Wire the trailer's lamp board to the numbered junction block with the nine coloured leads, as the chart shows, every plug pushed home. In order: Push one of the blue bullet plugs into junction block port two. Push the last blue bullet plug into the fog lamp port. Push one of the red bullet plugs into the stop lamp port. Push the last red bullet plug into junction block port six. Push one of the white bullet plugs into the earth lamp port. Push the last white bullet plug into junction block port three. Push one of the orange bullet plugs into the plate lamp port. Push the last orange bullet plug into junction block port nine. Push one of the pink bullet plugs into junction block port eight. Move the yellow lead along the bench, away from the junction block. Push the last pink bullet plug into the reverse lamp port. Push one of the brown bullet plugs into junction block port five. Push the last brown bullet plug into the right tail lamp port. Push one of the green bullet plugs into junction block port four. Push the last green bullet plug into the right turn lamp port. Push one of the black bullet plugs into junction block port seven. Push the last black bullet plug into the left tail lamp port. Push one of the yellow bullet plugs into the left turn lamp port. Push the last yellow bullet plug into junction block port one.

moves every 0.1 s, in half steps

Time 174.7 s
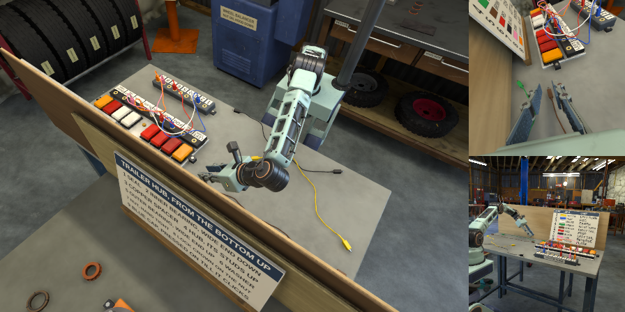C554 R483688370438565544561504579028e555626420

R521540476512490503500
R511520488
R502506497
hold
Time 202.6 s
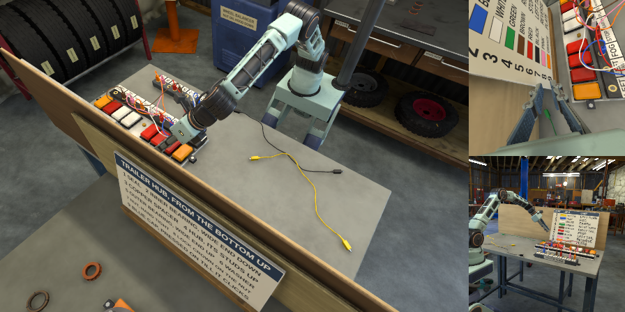C554 R447672384434574508540526588020e547599445

R535548434525474512500
R534552439525474512500
R534556443525476512500
R529558450524476511500
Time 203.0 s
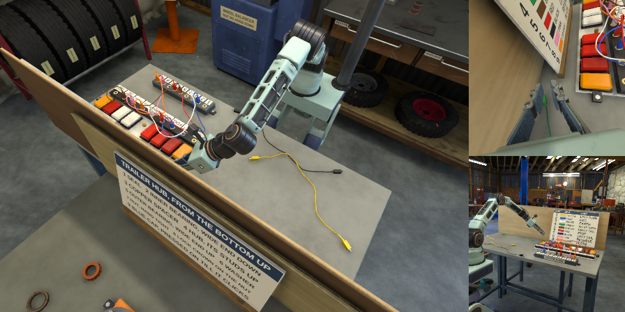C554 R455684370425566509520510597020e552607434

R526554457520478509500
R521548466514484507500
R515538474511490505500
R509520487506494502500
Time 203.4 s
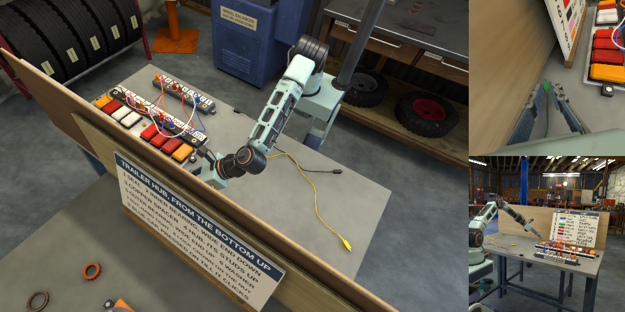C554 R459694363421561508509499600020e555615427

hold
hold
hold
R491510499500504500500
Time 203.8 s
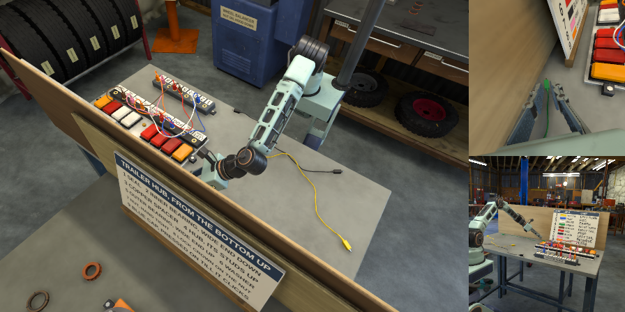C554 R459694363421561507509500600020e555615427

R482518498500510500500
R479524498498512499500
R481520499497512501500
R483516500499510502500
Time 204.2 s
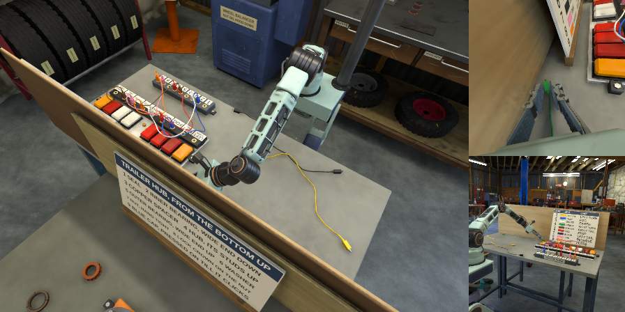C554 R455699363422561514518501598020e551622424

R484516499500508500500
R488512499500506500500
R491508499500504500500
hold
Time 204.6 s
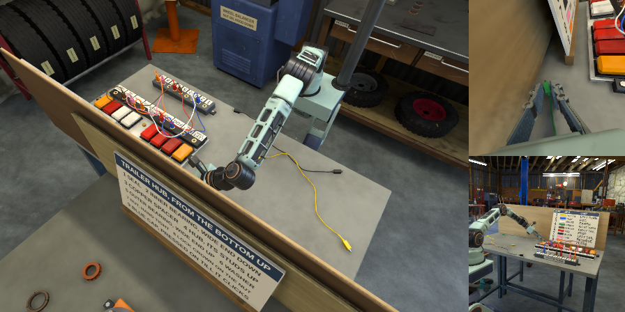C554 R452701363423562517522500598020e549629422

hold
hold
R500500500500500500480
hold
hold
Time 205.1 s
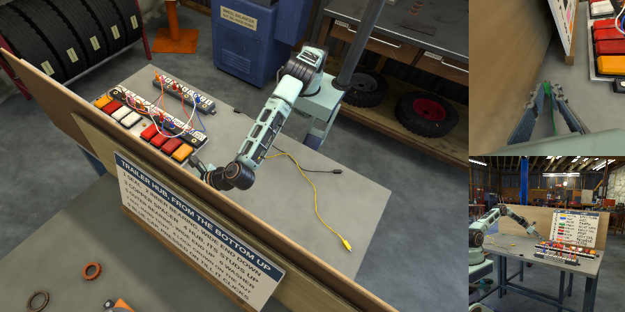C554 R452701363423562517522500598013e549629422

hold
hold
hold
hold
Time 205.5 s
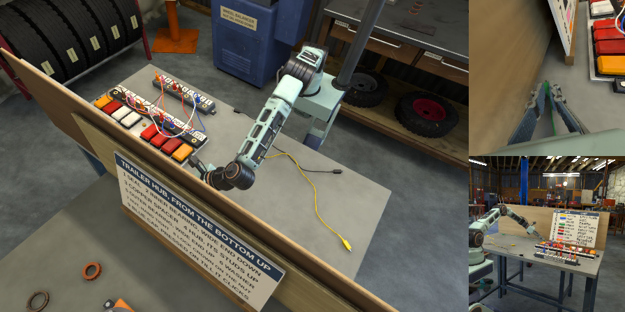C554 R452701363423562517522500598011e548629422

hold
R501480506497504498500
R499458512492506497500
R500436517486512493500
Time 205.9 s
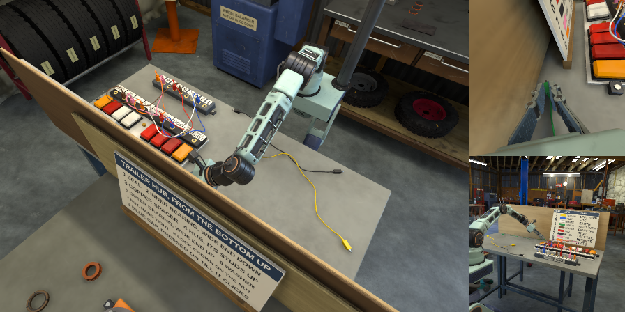C554 R452695365425564517526504597011e549625423

R500428522481516489500
R499420523477520487500
R497414527476522486500
R496414531476522486500
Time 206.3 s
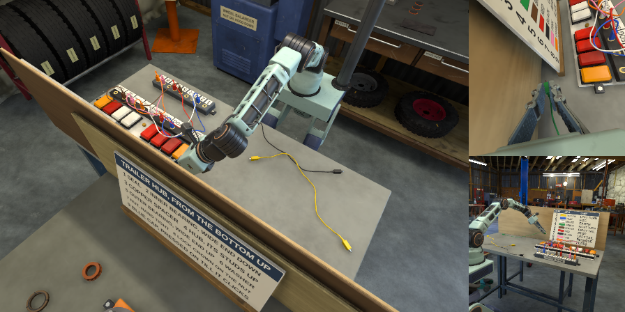C554 R452677370434574516541517590011e546615431

R493418539476522486500
R492424548476522486500
R488428557476522486500
R486438568474522485500
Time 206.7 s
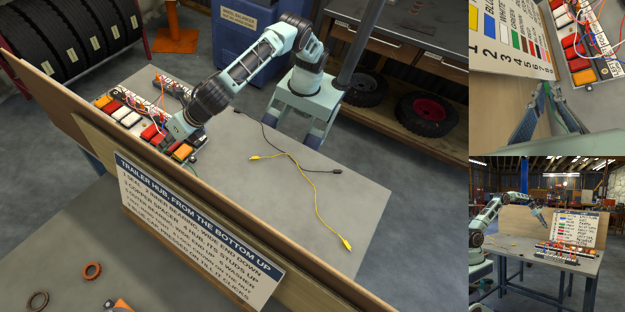C554 R450660381445583511557528577011e543606441

R484450574474522485500
R481458579476522486500
R481466579476522486500
R482474584476522486500
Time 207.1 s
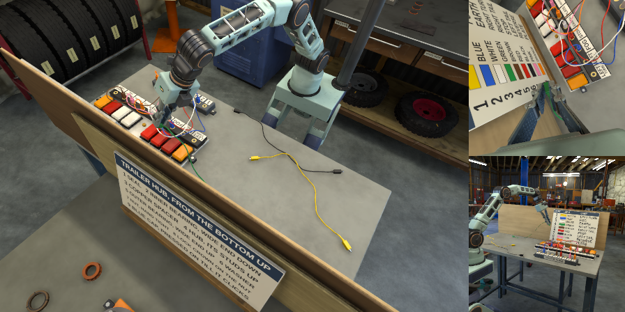C554 R446652398455589502572535560011e541596455

R486480589476522486500
R490488590476522486500
R493496589476522486500
R499502591476522486500
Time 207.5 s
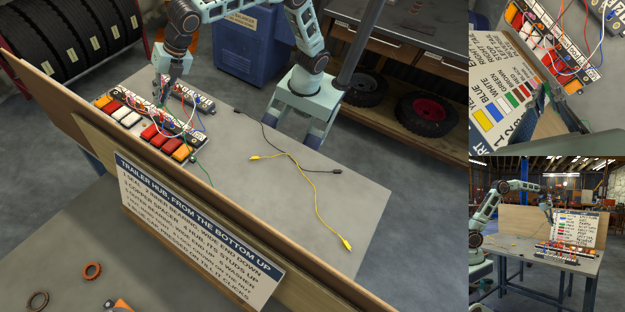C554 R444650418464593491584536540011e542588470

R502506593476522486500
R507510589476520486500
R510516589476522486500
R514520589476522486500
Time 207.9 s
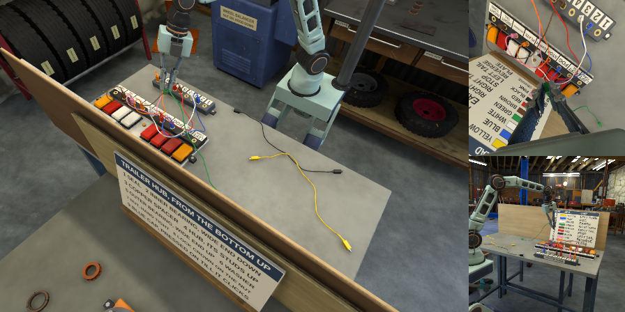C554 R446652438471593478593533518011e547582483

R517524586476520486500
R517528586476522486500
R519530586476522486500
R519532583476522486500
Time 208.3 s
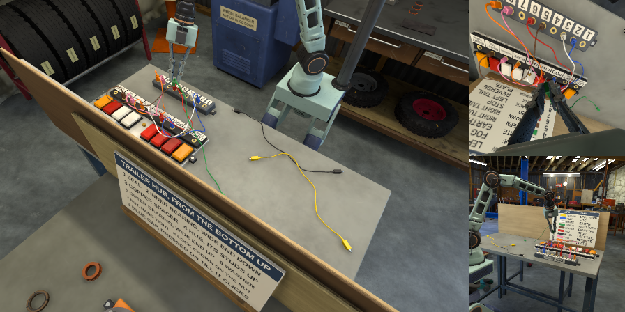C554 R450659457475590465597525496011e552579492

R520536581476522486500
R519542578476520486500
R518548577476520486500
R513560567477522484500
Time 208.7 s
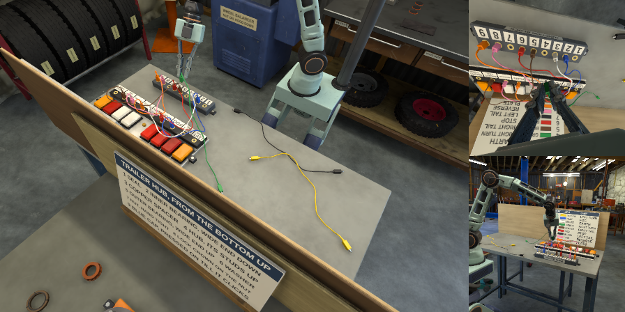C554 R453668474478585451597512477011e552579499

R510570550477520484500
R504574529481518489500
R500568514486514493500
R501556503493506496500
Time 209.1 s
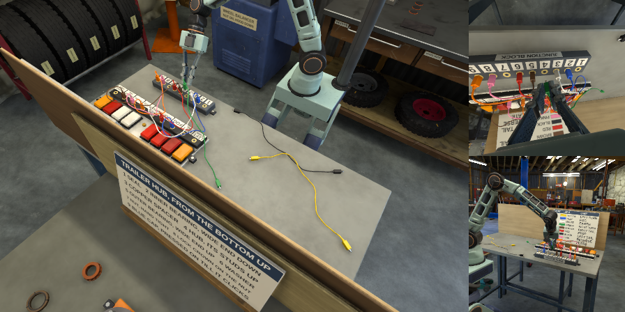C554 R454684480478579443593500464011e544583504

R498540499498502499500
R498522499
hold
hold
hold
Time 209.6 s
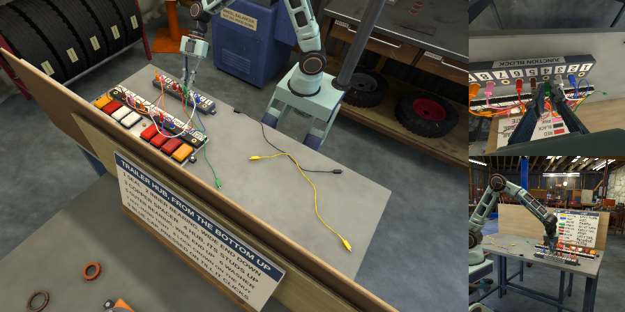C554 R454688480478579443593500464011e541584504

hold
R503504499
R503508499
R500510500
R500510500
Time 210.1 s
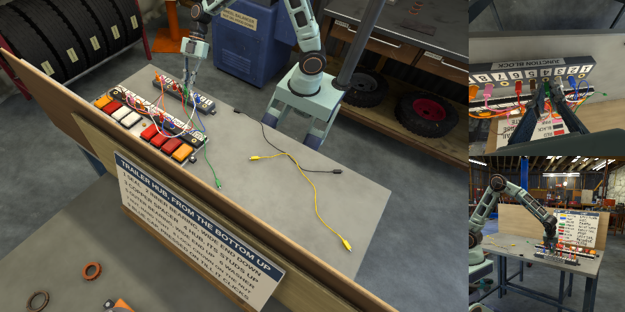C554 R454689480478579443593500464011e540584504

R500510500
R502512501
R502516501502500497500
R502518501
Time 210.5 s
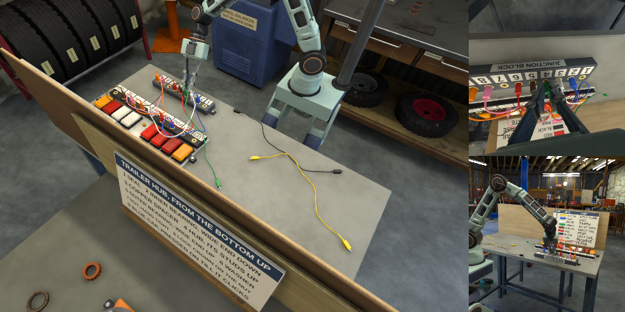C554 R454690480478579442593500464011e539585505

R504522501503500495500
R504526501
R504530501
R506534502507498493500
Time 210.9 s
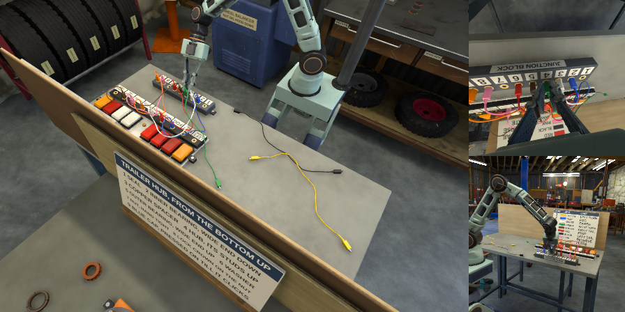C554 R454691480477578442593500464011e539585505

R507538500
R509542501508500491500
R510544500
R510544500508498491500
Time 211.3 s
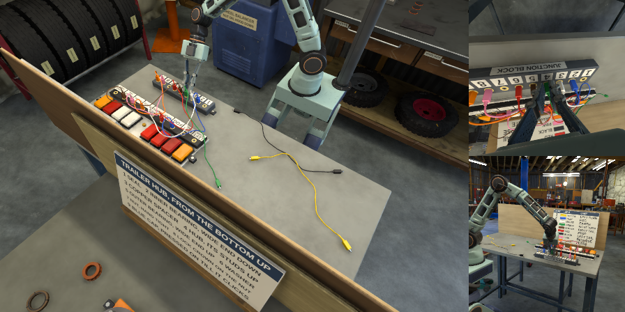C554 R454692480478579442593500464011e538586505

R496502499500500500500
hold
hold
R498502499
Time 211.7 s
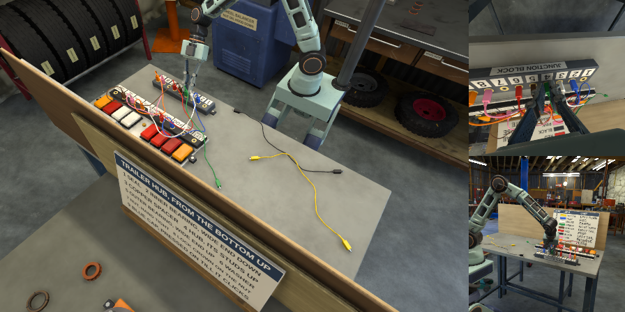C554 R454692480478578442593499464011e539586505

hold
hold
R498498499
R498494499
hold
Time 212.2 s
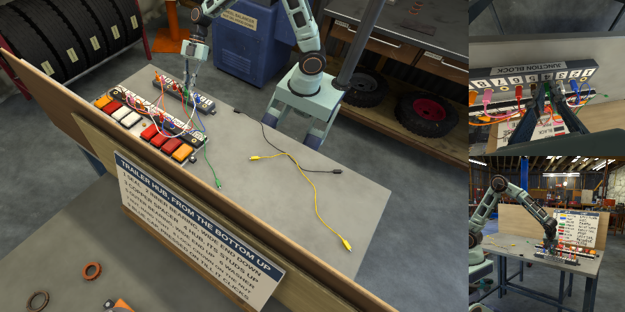C554 R454692480478579443593500464011e539585505

hold
R500500500500500500500
hold
hold
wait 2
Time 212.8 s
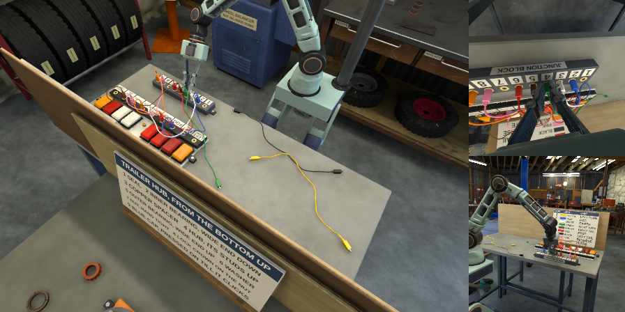C554 R454692480478579443593500464011e539585505

R500500500500500500510
hold
hold
hold
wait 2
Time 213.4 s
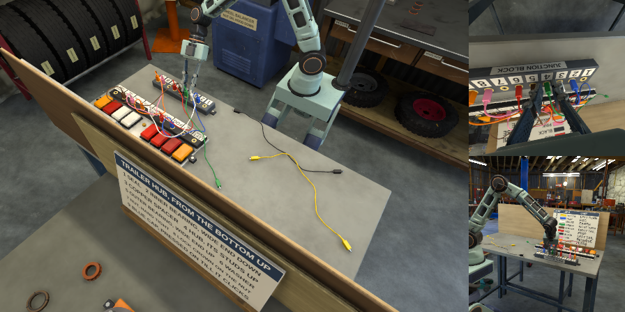C554 R454692480478579443593500464022e539585505

R503476507499500502506
R504452515497502501500
R505438521499506494500
R507432522499510487500
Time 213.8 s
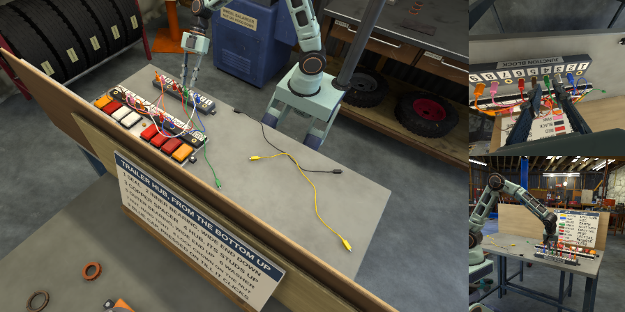C554 R455683483478579443592498462028e543583505

R509430518501516481500
R509432516501522474500
R510436507499524473500
R512436496499526473500
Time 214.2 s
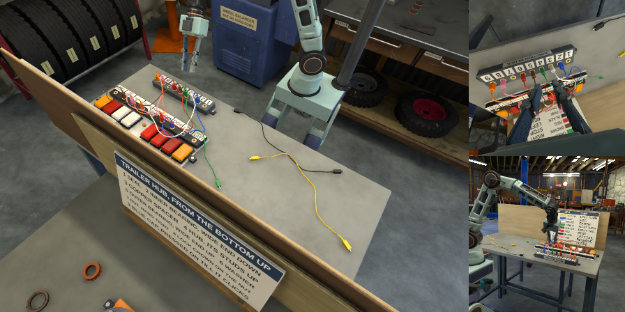C554 R457668486483582446584483448028e548581503

R516440480501526474500
R516448462501524474500
R515458450499524473500
R515466442499524473500
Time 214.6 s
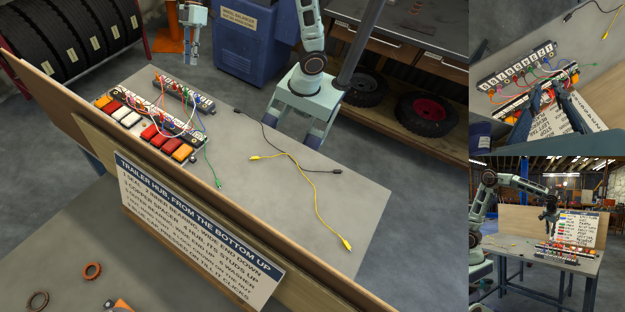C554 R461656479490585449567468433028e552579500

R515476438499524473500
R514482437499524473500
R515486435499524473500
R514488432499526473500
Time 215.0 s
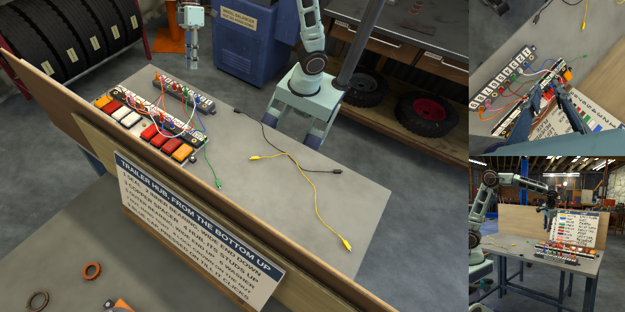C554 R464652465499586450546456423028e552579496

R514492432499526473500
R514498432499524473500
R514502432499524473500
R515504435500524476500
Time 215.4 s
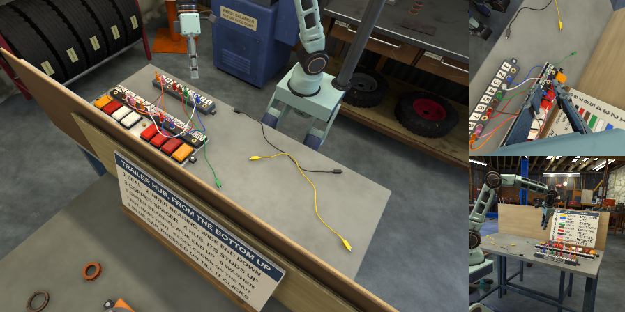C554 R467651450507586449520449416028e549580492

R515506435500526476500
R513510434498526474500
R512516436498524474500
R514520437499524473500
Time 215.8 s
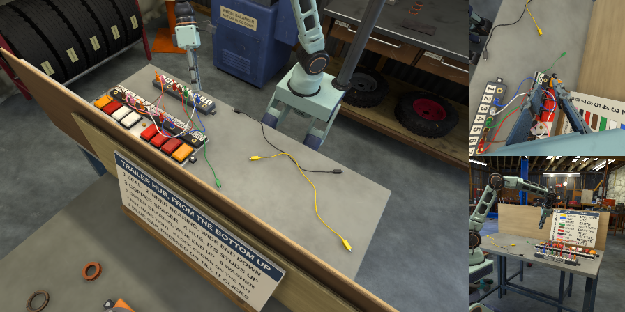C554 R470653436514584447494447415028e546582488

R514522437499524473500
R514524437501524474500
R514528440501526474500
R514530440498526474500
